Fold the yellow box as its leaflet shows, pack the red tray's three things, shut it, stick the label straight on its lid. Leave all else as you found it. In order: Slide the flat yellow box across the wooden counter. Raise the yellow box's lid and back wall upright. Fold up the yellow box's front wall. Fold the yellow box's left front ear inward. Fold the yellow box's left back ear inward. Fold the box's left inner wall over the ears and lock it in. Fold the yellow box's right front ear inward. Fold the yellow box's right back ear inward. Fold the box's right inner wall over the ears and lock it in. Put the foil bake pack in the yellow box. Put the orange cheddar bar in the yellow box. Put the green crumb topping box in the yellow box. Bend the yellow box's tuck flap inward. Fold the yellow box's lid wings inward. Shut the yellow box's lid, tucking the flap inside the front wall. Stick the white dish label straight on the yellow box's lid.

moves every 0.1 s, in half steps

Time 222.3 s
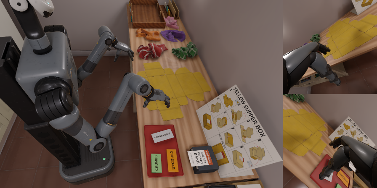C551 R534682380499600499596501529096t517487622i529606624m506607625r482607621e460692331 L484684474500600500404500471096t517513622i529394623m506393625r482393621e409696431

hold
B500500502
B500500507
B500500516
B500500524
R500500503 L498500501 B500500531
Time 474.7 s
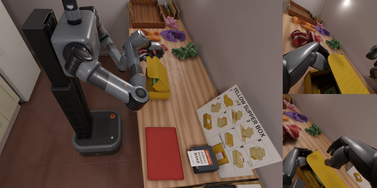C551 R536670467514598511590483540022t517528624i525566624m506566625r486566620e508647362 L538696484591537481484490402000t516462623i524448624m506447623r487447620e440683538

hold
hold
R500500503
R500504503t500494500i501506500m500506500r499506500
R500510500t500488500i501511500m500511500r499511500
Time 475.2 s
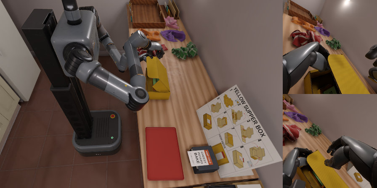C551 R536670467514598512590483540027t517525624i526569624m506569625r485569621e508648362 L538696484591537481484490402000t516462623i524448624m506447623r487447621e440683538

R502512499t500484500i501516500m500514500r499515501
R502514499t500487500i501513500m500513500r499513500
R500516500
R500514500
R500512500
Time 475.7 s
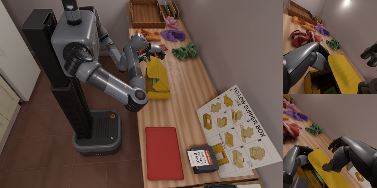C551 R536674466514598512590483540057t517510624i527584624m506584625r484584621e507649362 L538696484591537481484490402000t516462623i524448624m506447623r487447621e440683538

R500514500
R500514500500502500500
R500514500
R500512500
hold
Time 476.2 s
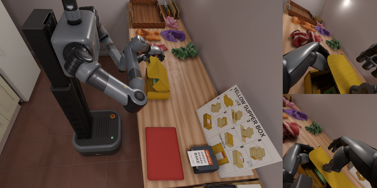C551 R536677466514598512590483539058t517510624i527584624m506584625r484584621e506651361 L538696484591537481484490402000t516462623i524448624m506447623r487447621e440683538

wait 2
Lt502486495i499508497m500504498r500502499
Lt500499500i500501500m500501500r500501500
Lt500501500i500499500m500499500r500499500
Rt500499500 Lt500501500i500498500m500498500r500498500
Lt500501500i500498500m500497500r500497500
Lt500502500i500497500m500497500r500497500
Lt500508499i501491500m500491500r499492500
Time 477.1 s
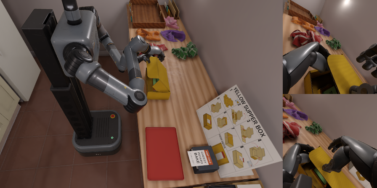C551 R536677466514598512590483539058t517509624i527584624m506584625r484584621e506651361 L538696484591537481484490402004t516465624i524445624m506444624r487444621e440683538

Lt500509500i501490501m500491501r499491500
Lt500506500i501491501r499492500
hold
Lm500498500
Lt501500500m500499500
hold
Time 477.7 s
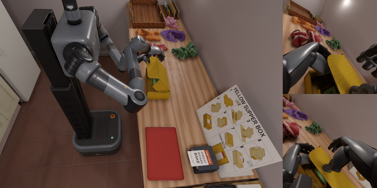C551 R536677466514598512590483539058t517509624i527584624m506584625r484584621e506651361 L538696484591537481484490402022t517472624i525434625m506434625r486434621e440683538

hold
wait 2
L464480502e454512492
L430462508501502502500e406516486
Rt500500499 L430460529504502502500e395500495
L448466553508502501500e403482510
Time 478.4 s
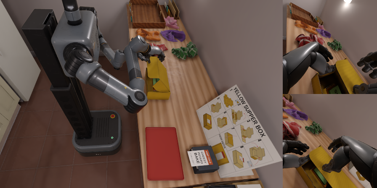C551 R536677466514598512590483539058t517509624i527584624m506584625r484584621e506651361 L527690487590539481483491402022t517472624i525434625m506434625r486434621e425685537

L475486566518508503500e419470520
L495504565527510506500e439468521
L503508540518508506500e469480513
Rt500500501 L502504514
hold
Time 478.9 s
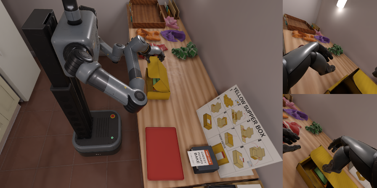C551 R536677466514598512590483539058t517509623i527584624m506584625r484584621e506651361 L524689500588544481477504403022t517472624i525434625m506434625r486434621e411679541

hold
L508514528520506504500t500503500i500497500m500497500r500497500
L514528556539514508500t500508500i501492500m500492500r499492500
L518532566545520512500t500513500i501487500m500487500r499487500
L518532566545520512500t500517500i502483500m500485500r499485500e510436557
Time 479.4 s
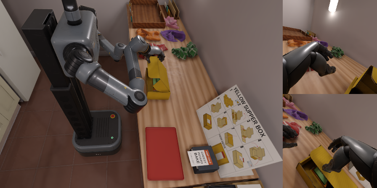C551 R536677466514598512590483539058t517509624i527584624m506584625r484584621e506651361 L527694509584553484467525409036t517479624i526427625m506427625r485427621e412671550

Rt501500500 L520528562543520513500t500518500i502482500m500484500r498483500e516436552
L523524557539520514500t500519500i502482500m500482500r499484500e518440545
L531514545524524519500t500516500i502484500m500481500r498482500
L541504536509526526500t500515499i501487499m500482500r499486500
L552494526496528532500t500512498i501492499m500488500r499491500
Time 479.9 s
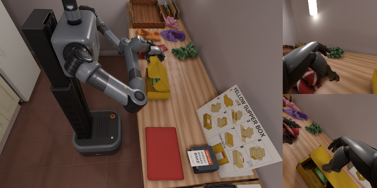C551 R536677466514598512590483539058t517510624i527584624m506584625r484584621e506651361 L535700522570569483443540429090t517506624i528400625m506399625r483401621e418654562

L558486515487530537500i501494498r499494500
L560482511485530537500r500495500e569410533
L560484511485530537500
L558488508488530535500
Rt499500500 L554488501491532529500
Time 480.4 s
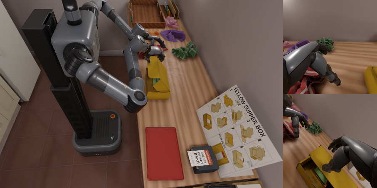C551 R536677466514598512590483539058t517510624i527584624m506584625r484584621e506651361 L550698524534584458415508448096t517513622i529394623m506394625r482393621e436632569

L541494486499538520500
L530500471506544510500
L524508461510546505500
L522510455511548501500
L522510455513548499500
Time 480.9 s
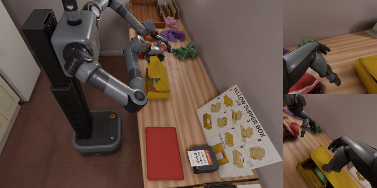C551 R536677466514598512590483539058t517510624i527584624m506584625r484584621e506651361 L557700516506588454401500486096t517513622i529394623m506393625r482393621e451626567

Rt500499500 L522510455511550501500
L522512455511550501500
L520510453513550499500
L519512452513550499500
L519512452511550501500
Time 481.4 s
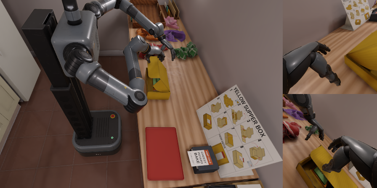C551 R536677466514598512590483539058t517510624i527584624m506584625r484584621e506651361 L561703503487593465406499533096t517513622i529394623m506393625r482393621e468626561

Rt499499500 L518512450511550501500
L518510450511550501500
L516512452511550501500
L516512452511550501500e563516445
L516512452513548499500
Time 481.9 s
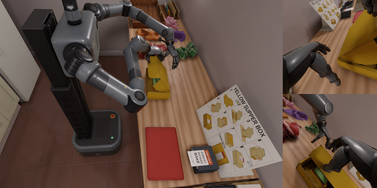C551 R536677466514598512590483539058t517509624i527584624m506584625r484584621e506651361 L565706492474595481428494570096t517513622i529394623m506393625r482393621e484634549

L518512450513550499500
L516512452511550501500
L516510454510546499500
L510508472507526499500
L502502490503508500500
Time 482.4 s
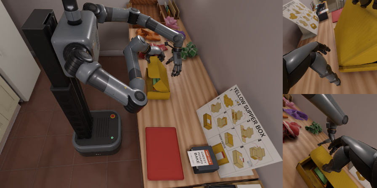C551 R536677466514598512590483539058t516509624i527584624m506584625r484584621e506651361 L570709480471596504466486593096t517513622i529394623m506393625r482393621e498637531

L498500501
hold
Rt501500499 L498502501
L493516498
L487530498
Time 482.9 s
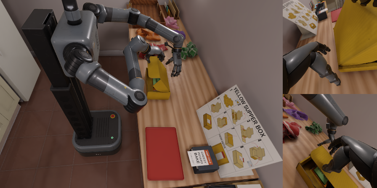C551 R536677466514598512590483539058t517509623i527584624m506584625r484584621e506651361 L569711480471596504466486593096t517513622i529394623m506393625r482393621e497638531

L483532499500502500500
L483524499
Rt500500501 L483514499
L485508497
L490502498
